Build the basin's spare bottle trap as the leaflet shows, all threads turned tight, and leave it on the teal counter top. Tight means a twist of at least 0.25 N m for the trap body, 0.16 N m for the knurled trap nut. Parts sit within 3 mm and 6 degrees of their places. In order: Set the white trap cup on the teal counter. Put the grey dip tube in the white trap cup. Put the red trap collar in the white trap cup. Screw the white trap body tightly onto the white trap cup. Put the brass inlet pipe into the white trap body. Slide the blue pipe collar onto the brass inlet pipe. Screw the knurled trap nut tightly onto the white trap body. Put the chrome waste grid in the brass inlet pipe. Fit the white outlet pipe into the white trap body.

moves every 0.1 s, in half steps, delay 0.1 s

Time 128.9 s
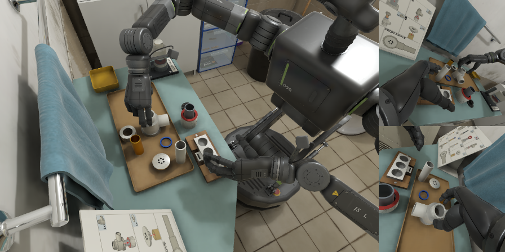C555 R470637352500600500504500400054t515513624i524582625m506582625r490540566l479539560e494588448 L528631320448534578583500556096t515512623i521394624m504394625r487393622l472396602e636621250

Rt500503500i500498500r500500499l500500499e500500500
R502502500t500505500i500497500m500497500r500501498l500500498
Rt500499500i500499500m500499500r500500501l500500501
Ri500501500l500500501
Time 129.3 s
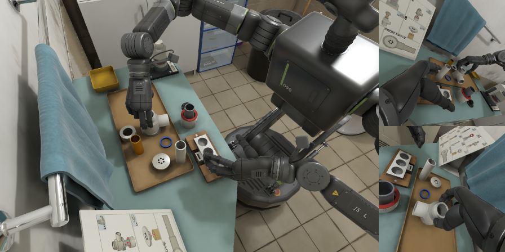C555 R469639352500600500504500400046t515517624i524578625m506579625r490541564l479539558e494588448 L528631320448534578583500556096t515512623i521394624m504394625r487393622l472396602e636621250

Ri500501500
Rt500504500i500495500m500495500
Ri500495500m500495500
Rt500505500i500495500m500495500
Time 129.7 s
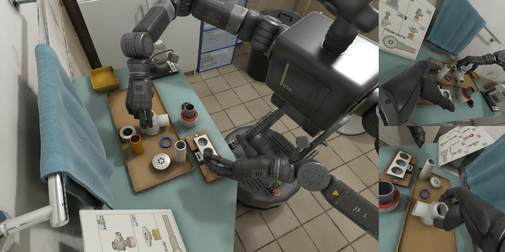C555 R469639352500600500504500400045t515516624i524576626m506577625r490540566l478539560e494588448 L528630320448534578583500556096t515512623i521394624m504394625r487393622l472396602e636621249

Rt500504500i500495500m500495500
Rt500504500i500495500m500495500
Rt500499500i500499500m500495500
Rt500507499i499496499m500498499r500500499
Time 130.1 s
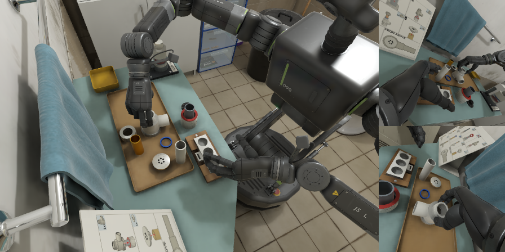C555 R469639352500600500504500400038t515519624i524572626m506571625r490540566l478539560e494588448 L528631320448534578583500556096t515512623i521394624m504394625r487393622l472396602e636621250

Rt502523494i499489497m500491496r500500497l501500498
Rt503538487i498482495m500485494
Rt504540485i498480494m500483493r500500497l501500497
R502488500t504539485i497479494m499481493r500500497
R502472500500498500500l501500497
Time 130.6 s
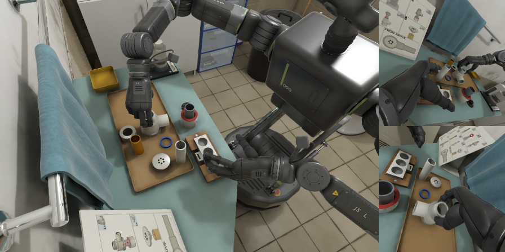C555 R469639352500600500504500400034t515522624i524571625m506571625r490540563l479539557e494588448 L528631320448534578583500556096t515512623i521394624m504394625r487393622l472396602e636621250

R508448501500490500500r500500497
R519428505500480500500i497478493l500501498
R543414510500462500500r500501497l500500498e503476496
R570408517500444500500e505474495
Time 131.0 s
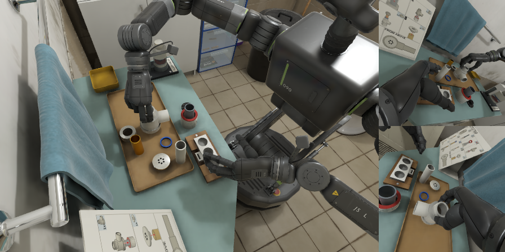C555 R471631352500600500510500400033t515522624i524571625m505570625r490540560l479539554e494586448 L528631320448534578583500556096t515512623i521394624m504394625r487393622l472396602e636621250

R594410522500432500500r500501498l500501498e505476495
R609418526500428500500e505480497
R611438529500428498500e503484494
R603458526500430498500r500501499l500501499
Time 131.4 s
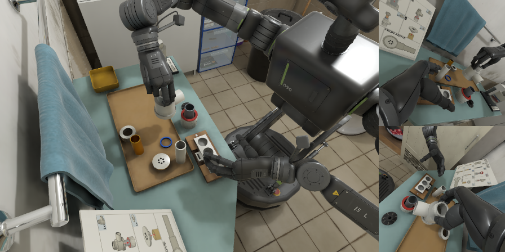C555 R486615356499600500548500412033t515522624i523571625m505570625r490541558l478540552e496582448 L528631320448534578583500556096t515512623i521394624m504394625r487393622l472396602e636621250

R580488520502438498500
R551516512502454500500
R527530506502472498500r500501499
R512526504
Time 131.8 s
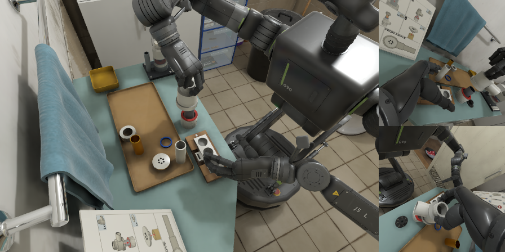C555 R502611360499600500579500439033t515522624i523571625m505570625r490542557l478541551e495581445 L528631320448534578583500556096t515512623i521394624m504394625r487393622l472396602e636621250

R506516503
R502506502
hold
hold
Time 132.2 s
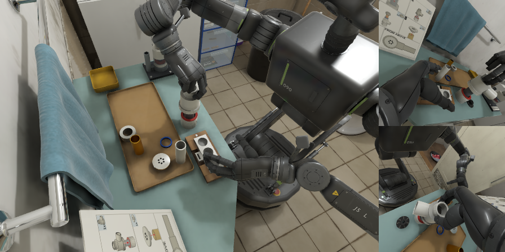C555 R503615361500600500582500443033t515522624i523571625m505570625r490542556l478541551e494583445 L528631320448534578583500556096t515512623i521394624m504394625r487393622l472396602e636621250

hold
R502514500
R502528502
R504540503500500498500e499512508
R502540502
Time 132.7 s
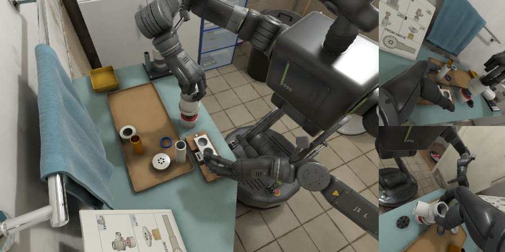C555 R503618361500600501582500443033t515522624i523571625m505570625r490542556l478541551e494584445 L528631320448534578583500556096t515512623i521394624m504394625r487393622l472396602e636621250

R504534503t503539485m501482493r499501499
R502526502500500500500
R502520502
R502516502
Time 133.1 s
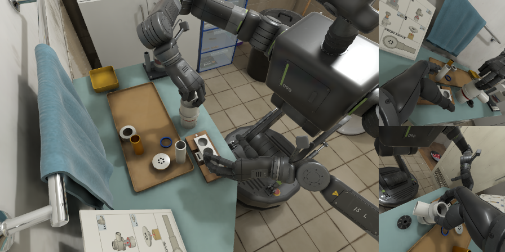C555 R503625361501600501582499443033t515522624i523571625m505570625r490543556l478541551e494586446 L528631320448534578583500556096t515512623i521394624m504394625r487393622l472396602e636621249

R502512500
R502512500
R502512500
R502510500
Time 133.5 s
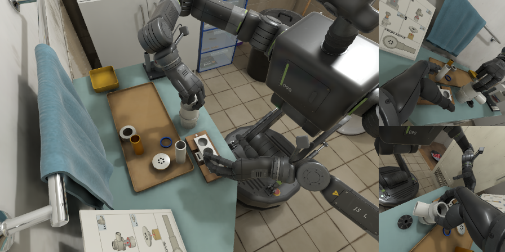C555 R503628361501600501582499443033t514522624i523571625m506570625r490543556l478541551e494588447 L528631320448534578583500556096t515512623i521394624m504394625r487393622l472396602e636621249

hold
R502502502
hold
hold
R502508500
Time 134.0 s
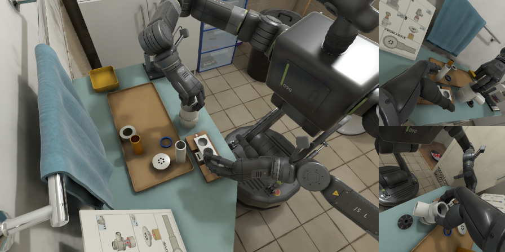C555 R503629361501600501582499443033t514522624i524571625m506570625r490543556l478541551e494589447 L528631320448534578583500556096t515512623i521394624m504394625r487393622l472396602e636621249

R502514500500504500500
R502516502502524500500
R502516502502552500500e516500543
R502516502502580500500e525498560
R502516502500600498500e530496569
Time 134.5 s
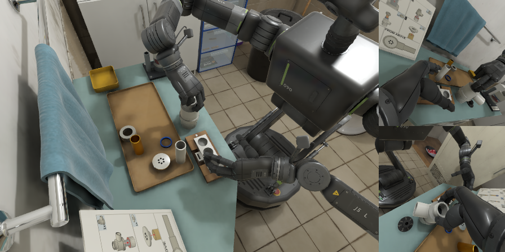C555 R504630361501600501572500431033t513522624i524570625m506570625r490543556l478541551e495588450 L528631320448534578583500556096t515512623i521394624m504394625r487393622l472396602e636621250

R502516502500606498500e533496564
R502516502500604498500
R502516500500600500500
R502516500500596500500
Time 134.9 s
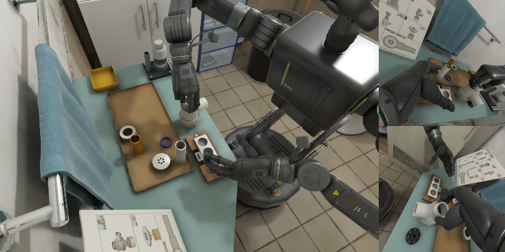C555 R504630361501600500515500401033t513522624i524570625m506570625r490543556l478541551e501587461 L528631320448534578583500556096t515512623i521394624m504394625r487393622l472396602e636621250

R504516501500596498500
R504516501500596498500e494466473
R502516500500600498500e487454450
R502516500500604500500e483440423
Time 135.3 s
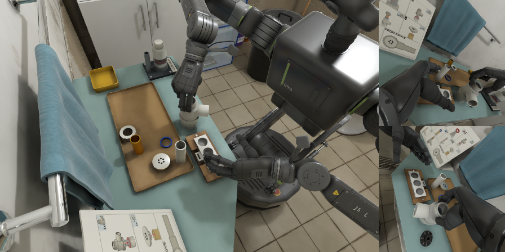C555 R504630361501600499453500412033t511522624i524570625m506570625r490543556l478541551e502582461 L528631320448534578583500556096t515512623i521394624m504394625r487393622l472396602e636621250

R502516500500612500500
R500516500502616500500
R500516500502614500500e488444367
R500516502502614500500e497452368
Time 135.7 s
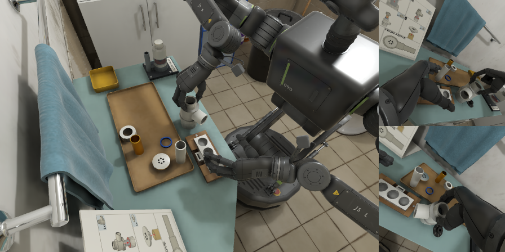C555 R504630360500600498407500463033t510522624i524570625m506571625r490543556l478541551e499570444 L528630320448534578583500556096t515512623i521394624m504394625r487393622l472396602e636621250

R500516502502614500500e504462377
R502516502502616500500e517458385
R502516502502612500500e529454399
R502516502500598500500e530462422
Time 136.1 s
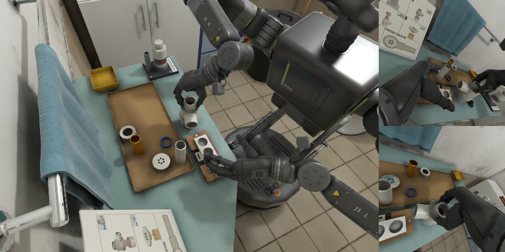C555 R503630360499600498407500537033t509523623i524570625m506571625r490543556l478541551e500561422 L528631320448534578583500556096t515512623i521394624m504394625r487393622l472396602e636621250

R500514502500578498500e518482444
R502502502500548498500
R502490502500518498500
R502488502500480500500
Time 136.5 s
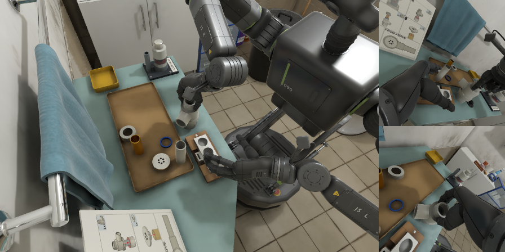C555 R503630360498600499438499578033t510523623i524570625m506571625r490543556l478541551e505555411 L528630320448534578583500556096t515512623i521394624m504394625r487393622l472396602e636621250

R502490502500450500500
R504494503500420500500
R504496503498402500500
R502498502498392500500
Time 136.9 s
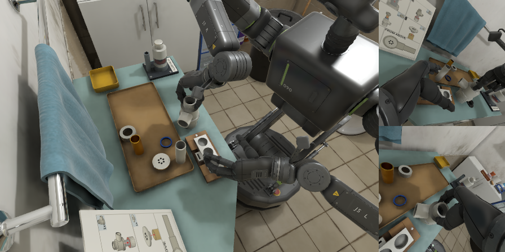C555 R503629360499600499419500559033t511522624i524570625m506571625r490543556l478541551e504555416 L528630320448534578583500556096t515512623i521394624m504394625r487393622l472396602e636621250

R502498502498388500500
R502498502500388500500
R503498505500390502500e494560620
R501498504500390502500
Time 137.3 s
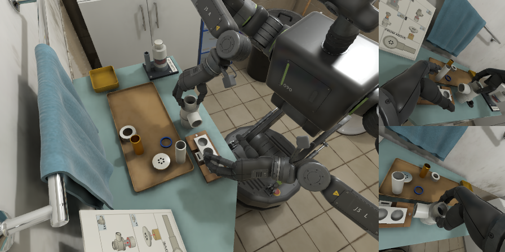C555 R504629360500600498401500489033t511522624i524570625m506571625r490543556l478541551e501562436 L528630320448534578583500556096t515512623i521394624m504394625r487393622l472396602e636621250

R502498502500388500500t505539485i498480494
R502498502500392500500e512572595
R500498502498398500500
R500498502498404500500
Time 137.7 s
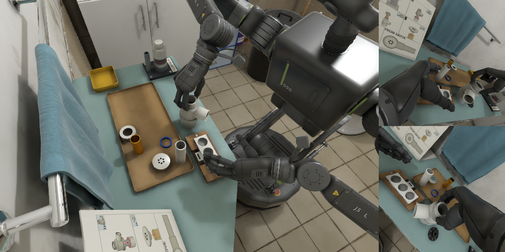C555 R504629361501600499433500426033t510523624i525570625m506571625r490543556l478541551e502575457 L528630320448534578583500556096t515512623i521394624m504394625r487393622l472396602e636621249

R500498502498406498500
R500498500500406500500
R500498500500402500500e476546484
R500498500500402500500
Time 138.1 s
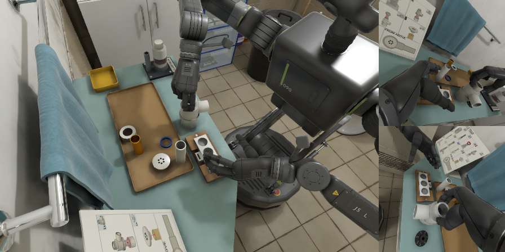C555 R504629361502600500490500401033t509523623i525569625m506571625r490543556l478541551e502584463 L528630320448534578583500556096t515512623i521394624m504394625r487393622l472396602e636621249

R502498502498410500500
R502496500498428500500
R504496501500458500500
R502498500500482500500
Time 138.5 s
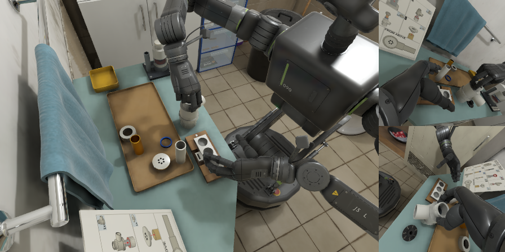C555 R503629361502600500546499411033t509523623i525569625m506571625r490543556l478541551e498590457 L528631320448534578583500556096t515512623i521394624m504394625r487393622l472396602e636621249

hold
hold
Rt508538485
hold
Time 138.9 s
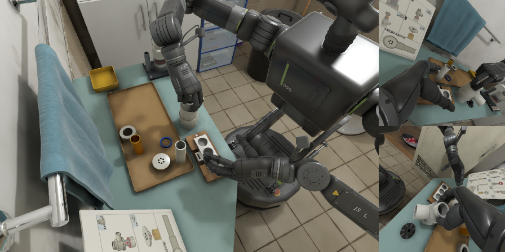C555 R503629361502600500553499415033t509523623i525569625m506571625r490543556l478541551e497590455 L528630320448534578583500556096t515512623i521394624m504394625r487393622l472396602e636621249

R502500500
R502512500
R502522500500504500500
R502518500500526500500
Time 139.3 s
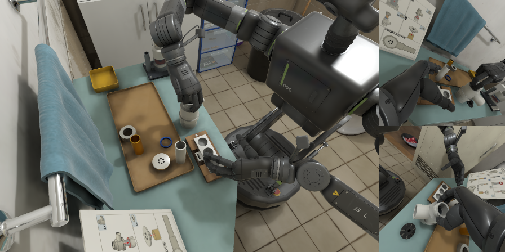C555 R503630361502600500553499415033t510523624i525569625m506571625r490543556l478541551e497590455 L528630320448534578583500556096t515512623i521394624m504394625r487393622l472396602e636621250

R502516502502550500500
R502516500502574500500
R502516500502590500500
R502516502500596500500e520486527
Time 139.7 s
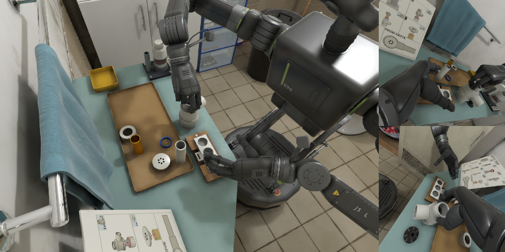C555 R504630361501600500528499404033t509523623i525569625m506571625r490543556l478541551e499590460 L528631320448534578583500556096t515512623i521394624m504394625r487393622l472396602e636621250

R502516502500598498500
R502516502500598498500
R502516500502602498500
R502516500502604498500
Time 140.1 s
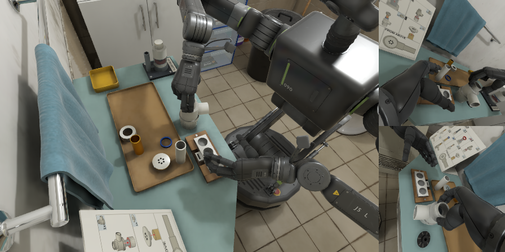C555 R504630361501600499465499406032t508523623i525569625m506571625r490543556l478541551e501587462 L528631320448534578583500556096t515512623i521394624m504394625r487393622l472396602e636621250

R502516500502608498500e475448413
R502516502500612500500e476442391
R502516502502614500500e480438378
R502516502502614500500e485450370
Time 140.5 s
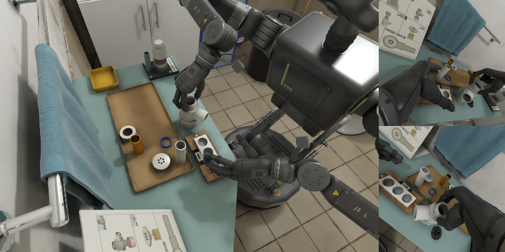C555 R503630360501600498413499451032t508523623i525569625m506571625r490543556l478541551e497577448 L528631320448534578583500556096t515512623i521394624m504394625r487393622l472396602e636621249

R502516502502614498500e499450370
R502516502502614498500e520432380
R501516504502614498500e541418391
R501516504502608498500e538438407
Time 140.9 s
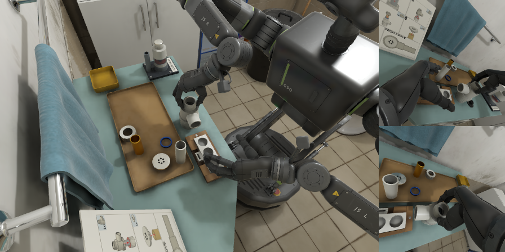C555 R503630360499600498403500523032t508523623i525569625m506571624r490543556l478541551e497566425 L528631320448534578583500556096t515512623i521394624m504394625r487393622l472396602e636621250

R501516504502596498500e534458424
R502512502500572498500e524474447
R504498503500542498500
R504488503500510498500
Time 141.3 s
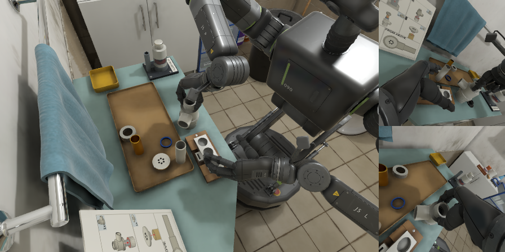C555 R503631360498600499434499575032t508523623i525569625m506571624r490543556l478541551e505555411 L528631320448534578583500556096t515512623i521394624m504394625r487393622l472396602e636621250

R502488502500474500500
R501490504498444500500
R503496505498416500500
R504498503498398500500
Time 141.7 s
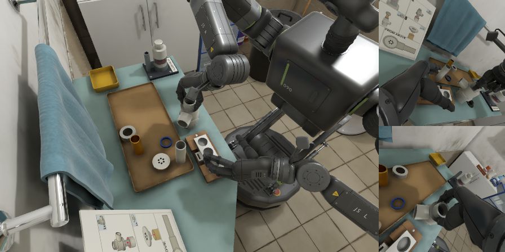C555 R503629360499600499427500568033t509523623i525569625m506571625r490543556l478541551e505554414 L528630320448534578583500556096t515512623i521394624m504394625r487393622l472396602e636621250

R502498502500390500500
R502496502500388500500
R502498502500388500500
R502498502498388500500e496564623
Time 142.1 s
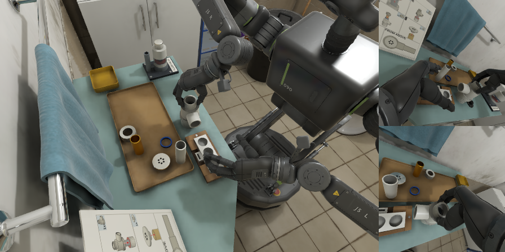C555 R504629360500600499400500504033t509523623i525569625m506571625r490543556l478541551e502558431 L528630320448534578583500556096t515512623i521394624m504394625r487393622l472396602e636621250

R501498504498388500500
R501498504498390500500
R502498502500394502500e511568589
R502498502500400500500
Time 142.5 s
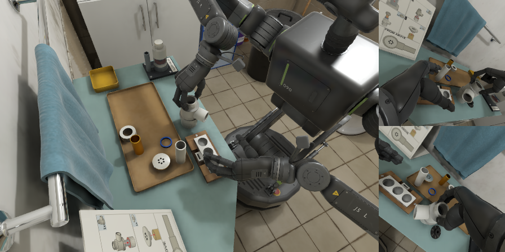C555 R504629361501600499423500436033t509523623i525569625m506571625r490543556l478541551e502572454 L528630320448534578583500556096t515512623i521394624m504394625r487393622l472396602e636621249

R500496500498404500500
R500498500498406498500
R500498500498406500500e488544502
R500498502500402500500e476544482
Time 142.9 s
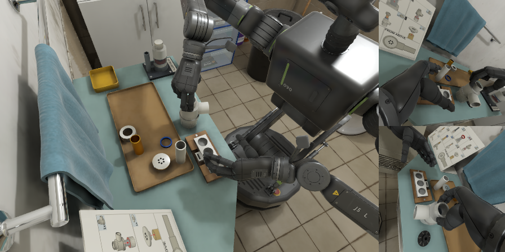C555 R504629361502600500478500402033t509523623i525569625m506571625r490543556l478541551e503582463 L528630320448534578583500556096t515512623i521394624m504394625r487393622l472396602e636621250

R500498502500404500500
R500498500498412500500
R502502500498432500500t507538486
R504516501500462502500
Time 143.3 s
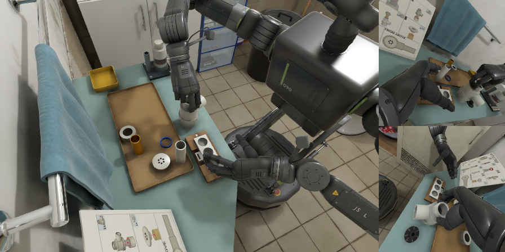C555 R503629361502600501538500408033t509523623i525569625m506571625r490543556l478541551e499588458 L528631320448534578583500556096t515512623i521394624m504394625r487393622l472396602e636621250

R504522503500496502500
R502516502500532500500
R502516502502558498500
R502516500502580498500e519494535
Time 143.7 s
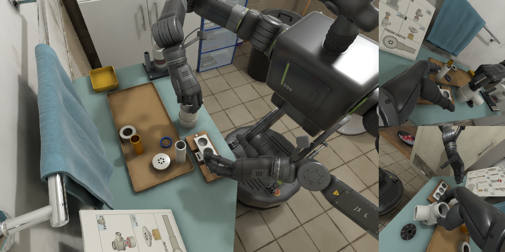C555 R504631361502600499546499411032t507523623i525569625m506571625r490543556l478541551e498590457 L528630320448534578583500556096t515512623i521394624m504394625r487393622l472396602e636621250

R502516502502592500500e523486536
R502516502502598500500t512538486m499480493
R502516502502598500500
R502516502502598498500
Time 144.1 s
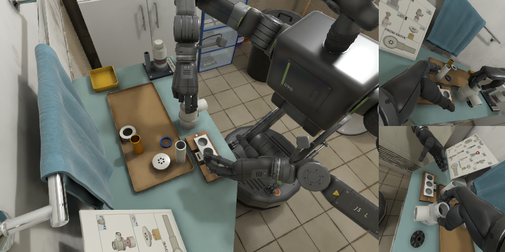C555 R504631360501600499493499400032t507523623i525569625m506571625r490543556l478541551e501587463 L528631320448534578583500556096t515512623i521394624m504394625r487393622l472396602e636621250

R504516503500598498500
R504516503500600498500e483454439
R504516503502606498500e479440412
R504516503502610498500e478438388
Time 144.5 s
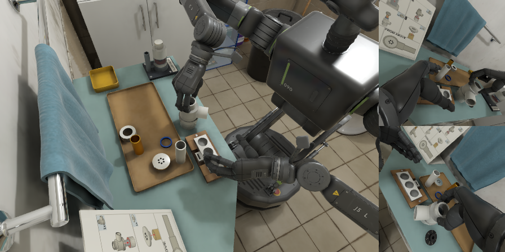C555 R503631360501600498434499425032t508523623i525569625m506571625r490543556l478541551e500581457 L528631320448534578583500556096t515512623i521394624m504394625r487393622l472396602e636621250

R504516503502614498500e485436372
R503516505502614498500e495438368
R503516505502616500500e503444369
R503516505502614498500e512456380
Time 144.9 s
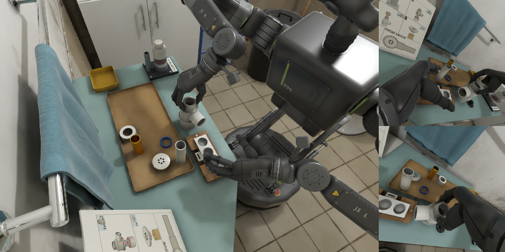C555 R503631360500600497401500488032t508523623i525569625m506571625r490543556l478541551e498568436 L528630320448534578583500556096t515512623i521394624m504394625r487393622l472396602e636621250

R503516505502614498500e525454388
R503516505502608498500e532452408
R503516505500594500500e525470427
R503516505500570500500e511492453
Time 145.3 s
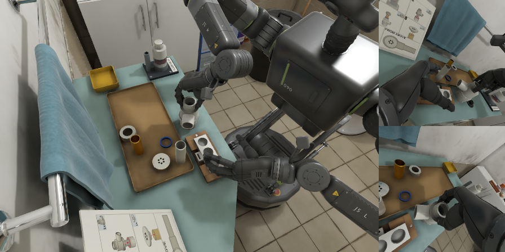C555 R503631360498600499418499557032t509523623i525569625m506571625r490543556l478541551e502558416 L528631320448534578583500556096t515512623i521394624m504394625r487393622l472396602e636621250

R501516504500540498500
R502516502
hold
hold
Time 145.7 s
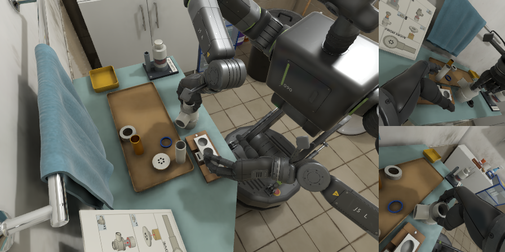C555 R503631360498600500440499580032t510523623i526569625m506571625r490543556l478541551e504556411 L528631320448534578583500556096t515512623i521394624m504394625r487393622l472396602e636621250

R504500503e510486499 Lt500499500i500501500m500502500r500502500l500501501
R504484503498496500500e522470503 Lt500493501i500507501m500507500r500507500l500505503
R502476502498476500500e520470517 Lt500495501i500505501m500501500
R501470504500450502500e511478536 Lt500491502i500505501m500505500r500508500l500506503
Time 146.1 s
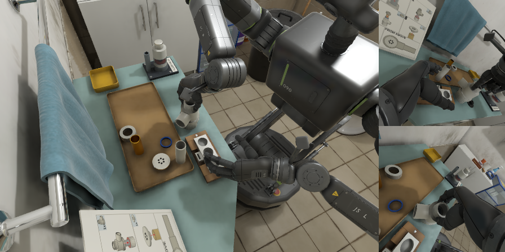C555 R503630360499600500438500579033t511522624i525569625m506571625r490543556l478541551e506554411 L528631320448534578583500556094t515508624i521399625m504398625r488398622l472399604e636621249

R501466504500422500500e497496562 Lt500496500i500503500m500502500r500502500l500501500
R502456502498402500500e491510588 Li500504500m500505500r500503500l500502501
R500446502498392500500e490518610 Lt500499500i500501500m500501500
R502440502498390502500 L497498506t500490501i500505501m500504500
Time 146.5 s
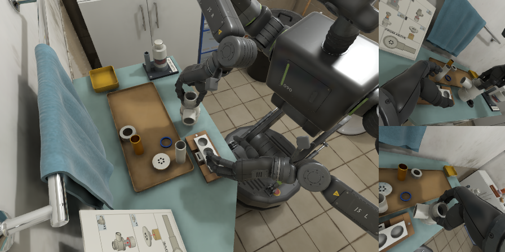C555 R504623360500600499407500536033t511522624i525569625m506571625r490543556l478541551e506552421 L528630320448534578583500556085t515502624i521404625m504401625r488403622l472402605e636621250

R502442502500388502500e486552619 L487498520504504503500t499500500i500501500
R502448502500388500500e477582612 L472500540507508505500t500502500e450522507
R499462504500388500500 L452500564511514508500t500505499
R499472504500390500500 L440498580515518508500
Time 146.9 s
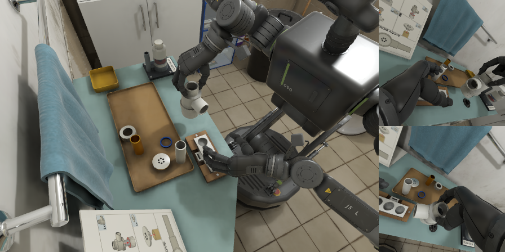C555 R504612360501600498407500463033t511522624i525569625m506571625r490543556l478541551e503561444 L525630325450531581585500553082t515501625i521405626m504404625r488403622l472403606e632623250

R501486504500388500500t506539485 L438500588515520508500
R502492502500388500500e501564559 L445500583515518508500
R502498502498388500500 L455502572509512505500
R502498500498390500500 L466504564e434532535
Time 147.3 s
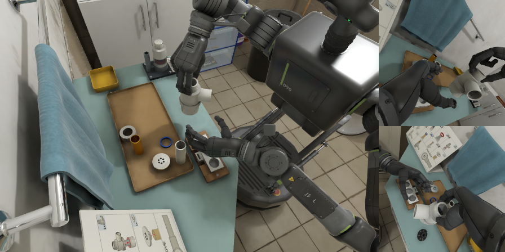C555 R504610361502600500456500410033t510522623i525569625m506571625r490543556l478541551e502576459 L513630341459520589591500542083t515502624i521405625m504404625r488403622l472403606e614632255

R502498500500390500500 L473508559e442530536
R500498500500390500500 L477510557e448532539
R502498498498404500500 L478510551e456530538
R502498498498422500500 L481508546e460526537
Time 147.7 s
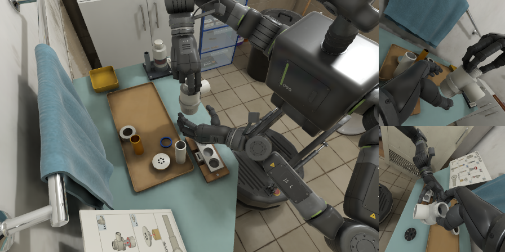C555 R503610361502600501526500403033t510523623i525569625m506571625r490543556l478541551e500583458 L507632353460519590591500541083t515502624i521405625m504404625r488403622l472403606e602638262

R504498501500454502500 L486506538e469520530
L492504529e476514523
R502498500500496500500 L496502516
R502498498
